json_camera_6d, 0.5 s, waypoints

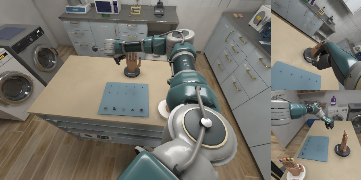R -116 -199 764, 2 52 86, 17 -85 51, 4, tips 15 33 124, 16 61 125, 6 43 74, -10 40 66, -22 39 60. Base. Camera 716, 0 -60 -80
{"arm": {"position": [-0.116, -0.199, 0.764], "rotation": [-0.986, -0.130, 0.107, 0.167, -0.845, 0.507], "gripper": 0.004, "thumb": [0.015, 0.033, 0.124], "index": [0.016, 0.061, 0.125], "middle": [0.006, 0.043, 0.074], "ring": [-0.010, 0.040, 0.066], "little": [-0.022, 0.039, 0.060]}, "base": [0.000, 0.000, 0.000]}

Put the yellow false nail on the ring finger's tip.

{"arm": {"position": [-0.175, -0.024, 0.737], "rotation": [-0.988, -0.118, 0.103, 0.155, -0.832, 0.532], "gripper": 0.005, "thumb": [0.015, 0.033, 0.124], "index": [0.016, 0.061, 0.125], "middle": [0.006, 0.044, 0.074], "ring": [-0.010, 0.040, 0.065], "little": [-0.021, 0.039, 0.060]}, "base": [0.000, 0.000, 0.000]}
